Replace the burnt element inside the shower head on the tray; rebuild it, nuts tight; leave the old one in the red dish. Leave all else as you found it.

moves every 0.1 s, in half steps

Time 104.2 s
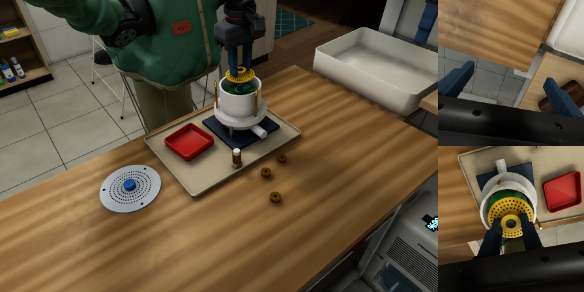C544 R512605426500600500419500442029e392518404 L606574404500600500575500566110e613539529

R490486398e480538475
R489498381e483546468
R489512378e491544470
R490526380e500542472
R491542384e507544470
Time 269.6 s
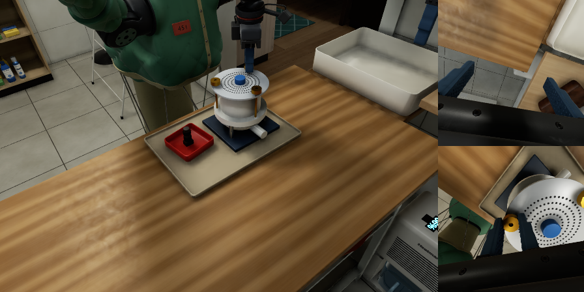C544 R519613444500600501489501401024e409506412 L607575404500600500575500566110e613539529

R500498504500610500500e512508493
R500498504500610500500e511508491
R500498504500608500500e512508493
R500498504500608500500e512506493
R500498504500610500500e512506493
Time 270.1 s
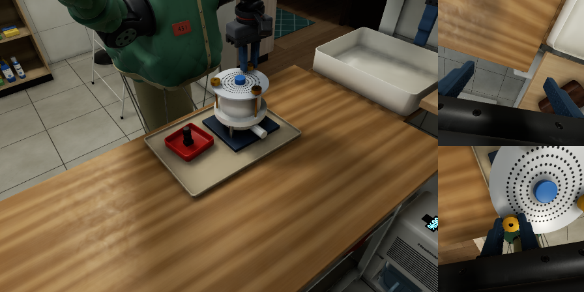C544 R519613444500600501410501456024e408506412 L606575403500600500575500566110e613539529

R500498504500610500500e511506491
R500498504500610500500e511508491
R500498504500608500500e512508493
R500498504500602500500e512508493
R500498504500564500500
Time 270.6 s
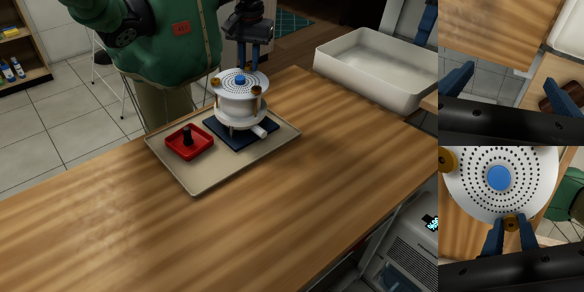C544 R519613444501600500413501549024e408505413 L606575403500600500575500566110e613540529

R500498504500526500500
hold
hold
R500498504500498500513
hold
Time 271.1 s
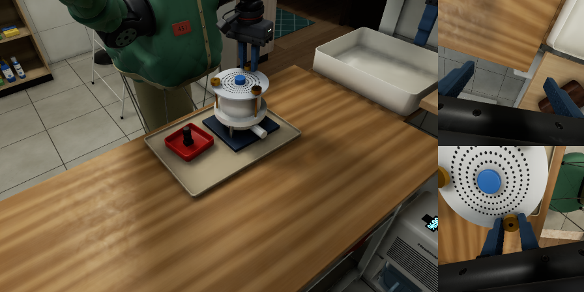C544 R519613444501600500419501559024e408505413 L606575403500600500575500566110e613540529

hold
hold
R501496502500492500500e509518480
R501496502500454500500e506538459
R498498501500412500500
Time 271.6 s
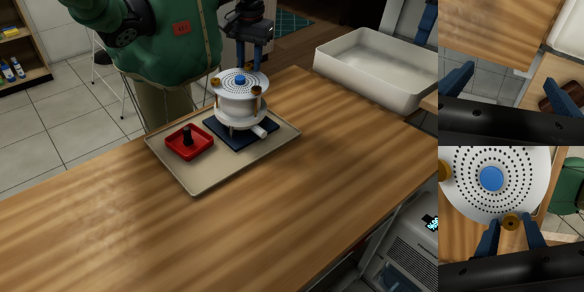C544 R520613445501600500412501547037e408508410 L607575404500600500575500566110e613539529

R498500501500390500500e504566441
R499498503500384500500
R499498503500384500500e507568446
R499496503500384500500
R499498503500384500500e510562454
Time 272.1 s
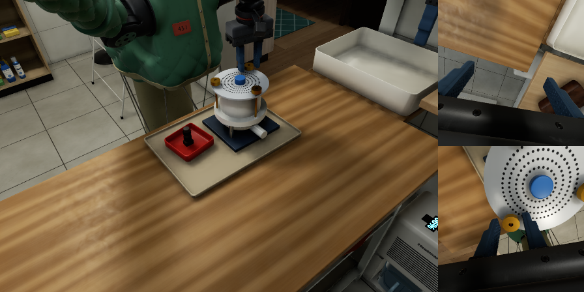C544 R519613444500600501414501449037e407522398 L606575403500600500575500566110e613539529

R500498504500384500500e512560458
R499500503500386500500e512558462
R499498503500386500500e514554468
R499498503500384500500e513552471
R499498503500386500500e514550473
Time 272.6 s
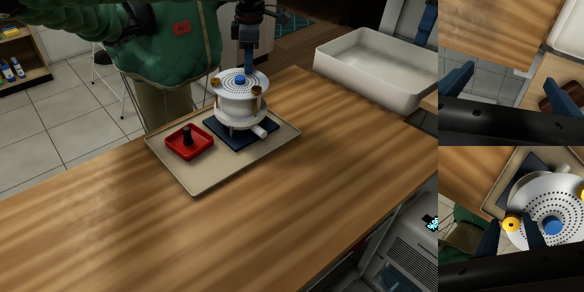C544 R519613444499600500500500400037e408535390 L606575403500600500575500566110e613539529

R500498504500384500500e514550473
R500498504500384500500e515548475
R501498502500382500500e514548477
R501496502500384500500e513546478
R499498503500386500500e514546480
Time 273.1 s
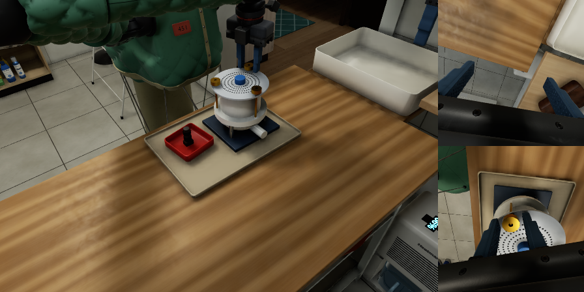C544 R519613444499600500587500450037e410546385 L606575403500600500575500566110e613539529

R500498504500384500500e514544480
R499498503500384500500e516544483
R499498503500386500500e511542484
R499498503500384500500e511544484
R502498503500392500500e515540486
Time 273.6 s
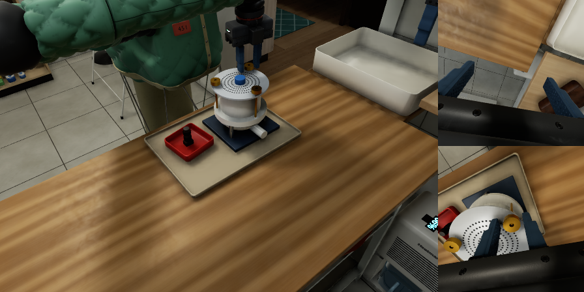C544 R519613444500600500586500551037e411556381 L606575404500600500575500566110e613539529

R502498503498432501500
hold
R500496504500496500500
hold
R499498503500500500477
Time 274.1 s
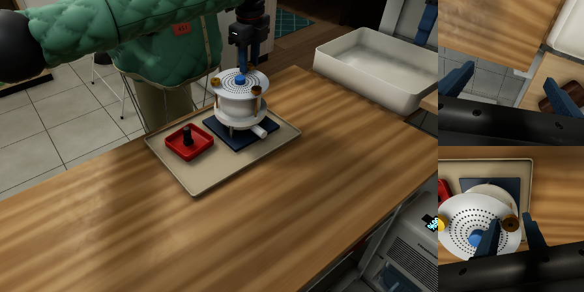C544 R519613444500600499567500574037e412558380 L606575404500600500575500566110e613539529

hold
hold
hold
R499496503500508500500
R499496503500546500500e503496501
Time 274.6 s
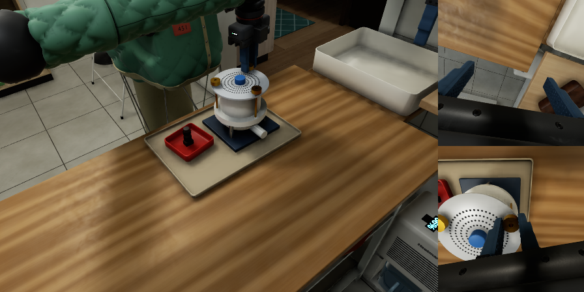C544 R519613444500600499568500573024e412557380 L606575403500600500575500566110e613539529

R499496503500588500500e501484506
R499496503500612500500e501476509
R499496503500616500500e500474512
R499496503500616500500e500472512
R499496503500616500500e500472512
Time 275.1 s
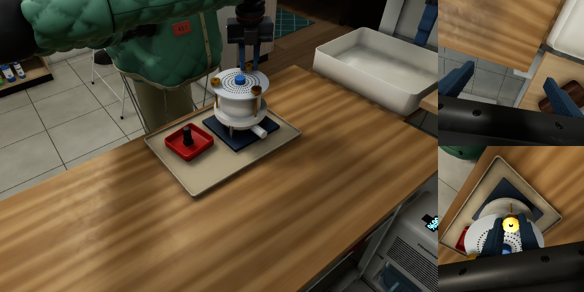C544 R519613444499600500599501489024e411550383 L606575404500600500575500566110e613539529

R499496503500614500500e500470512
R499496503500614500500e501470513
R499496503500614500500e503468517
R499496503500616500500e501468518
R499496503500614500500e501466518
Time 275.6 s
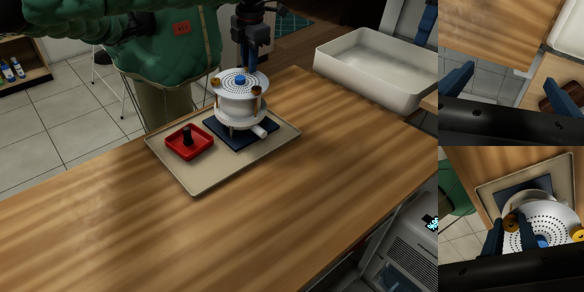C544 R519613444500600501539501408024e409540388 L606575404500600500575500566110e613539529

R499496503500614500500e504466519
R499496503501614502500e505464520
R499496503501616502500e506462522
R500496504500616500500e506460525
R500496504500616500500e507458526
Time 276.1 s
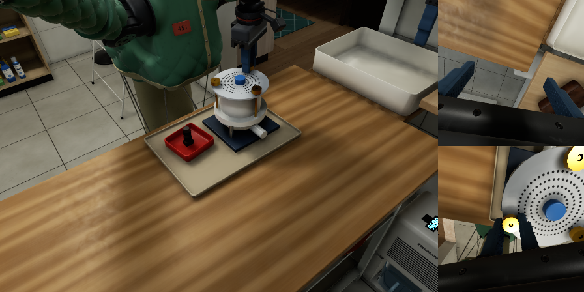C544 R519614444500600501441501420024e407528394 L606575403500600500575500566110e613539529

R500496504500616500500e509456530
R500496504501614502500e510456532
R500496504501616502500e512452535
R500496504500614500500e514450538
R500496504500616500500e517446544
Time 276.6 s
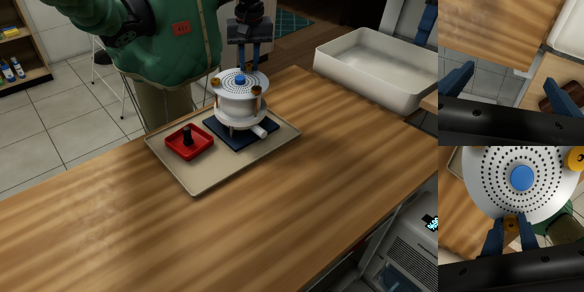C544 R519614444501600501401501511024e407514404 L606575403500600500575500566110e613539529

R500496504500608500500e520448544
R499496503500570500500
R499496503498526501500
hold
R500496504500500500500
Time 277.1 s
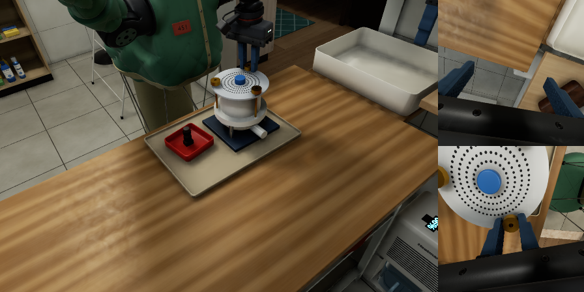C544 R519614444501600500419501559024e408506412 L607575404500600500575500566110e613539529

R500496504500500500513
hold
hold
R501496502
R501498502500492500500
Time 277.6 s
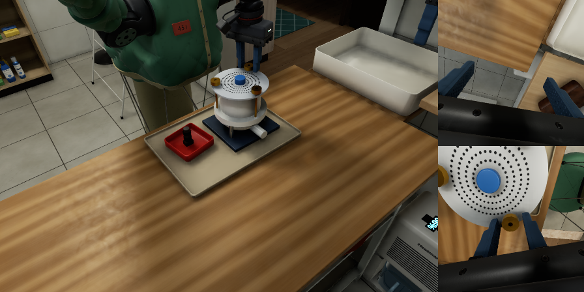C544 R519613445501600500419501559037e408506412 L606575404500600500575500566110e613539529

R499498503500454500500e507538465
R499498503500412500500
R498498501500390500500e504570441
R498498501500382500500
R499498503500384500500e508566448
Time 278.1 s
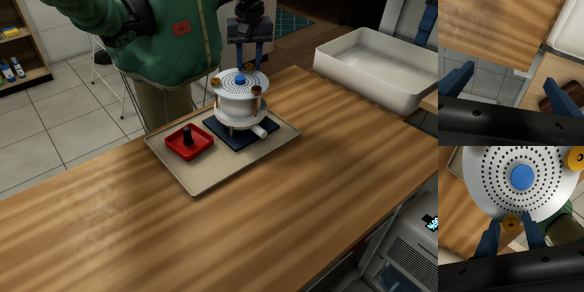C544 R519613444501600501401501490037e407518402 L606575403500600500575500566110e613539529

R500496504500384500500e511564452
R500498504500384500500
R499498503500384500500e512556462
R499498503500382500500e512558462
R499498503500384500500e513556467
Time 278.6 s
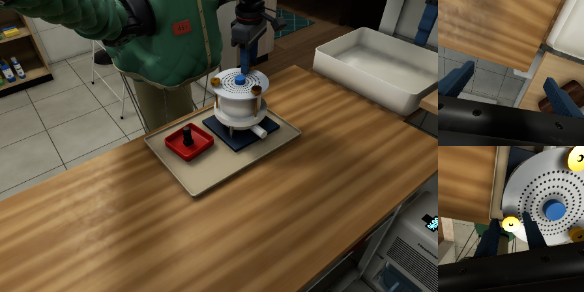C544 R519613444500600501460501408037e408531392 L606575404500600500575500566110e613539529

R499498503500384500500e513552471
R499498503500386500500e513550471
R500498504500384500500e514550473
R500498504500386500500
R501498502500386500500e513546478
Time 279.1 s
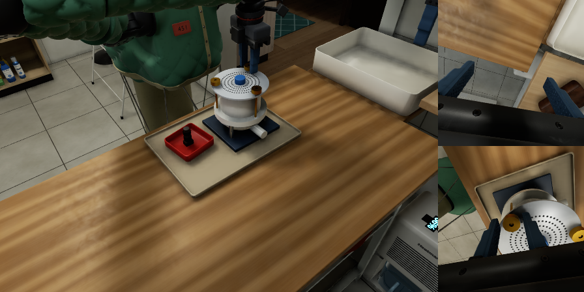C544 R519614445499600500559501419037e409542386 L606575403500600500575500566110e613540529

R501496502500384500500e513548476
R499498503500384500500e513548478
R499498503500386500500e512544481
R499498503500384500500e513544483
R502496503500384500500e513542483
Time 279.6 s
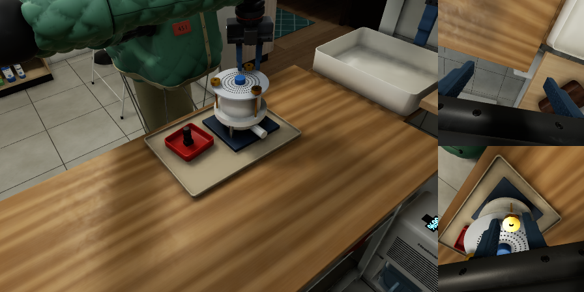C544 R519613444500600499599500512037e411552382 L606575403500600500575500566110e613539529

R502498503500390500500e514542485
R502498503500398500500
R499498503500430500500e506508499
R499498503500470500500
hold
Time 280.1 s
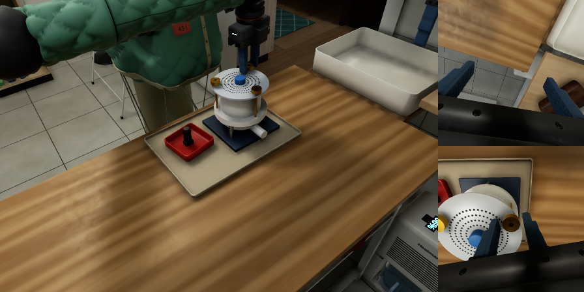C544 R519614444500600500567500574037e411556380 L606575403500600500575500566110e613539529

hold
R499496503498502501477
hold
R500496504500500500500
hold
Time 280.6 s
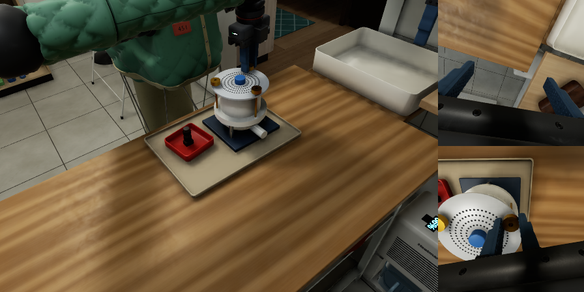C544 R519613444500600499567501574024e412556381 L606575404500600500575500566110e613539529

R499498503500502500500
R499498503500538500500e505498501
R499498503500582500500e501484506
R499498503500610500500e499474510
R499498503500616500500e500472512
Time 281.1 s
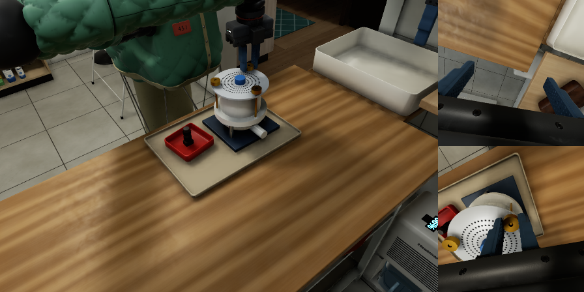C544 R519613444500600499594501534024e411551382 L606575404500600500575500566110e613539529

R499498503500614500500e503472512
R499498503500616500500e500472512
R499498503500618500500e501470513
R499498503500616500500e502468515
R499498503500614500500e503468517
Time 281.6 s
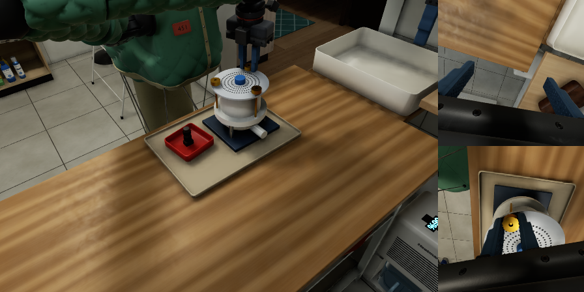C544 R519613444499600500577501436024e409542386 L606575404500600500575500566110e613539529

R499496503500616500500e504468519
R500496504498618501500e504466519
R500496504498616501500
R500496504500616500500e505460523
R500496504500614500500
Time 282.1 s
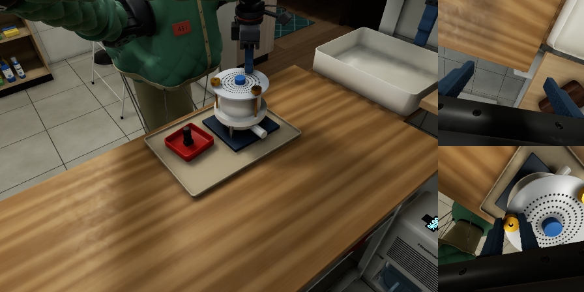C544 R519613444500600501483501402024e408531393 L606575403500600500575500566110e613539529

R499496503500616500500e506460525
R500496504500614500500
R499496503500614500500e509458530
R500496504500616500500e510456532
R499496503500618500500
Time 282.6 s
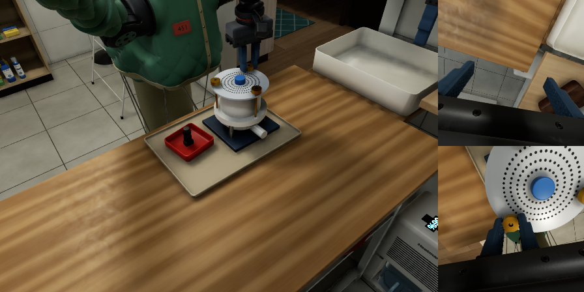C544 R519614444501600501406501465024e407518402 L606575404500600500575500566110e613539529

R500496504500616500500e516448542
R499496503500612500500
R499496503500610500500e518464534
R499496503500578500500e516488511
R499496503500536500500
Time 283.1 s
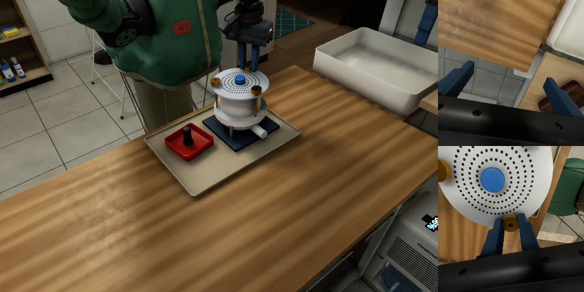C544 R519614444501600500417501556024e408506412 L607575404500600500575500566110e613539529

hold
hold
R499496503500500500513
hold
hold
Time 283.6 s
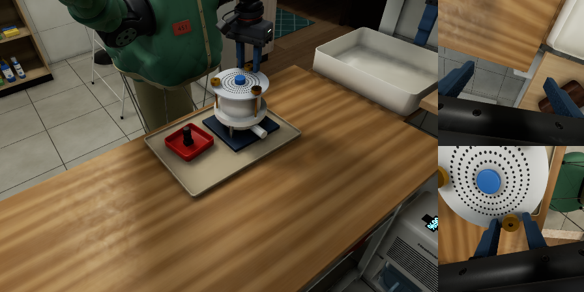C544 R519613444501600500419501559037e408505413 L606575404500600500575500566110e613539529

hold
R501498502500498500500
R501498502500466500500e510528473
R499498503500422500500e506552452
R499498503500392500500e506568440
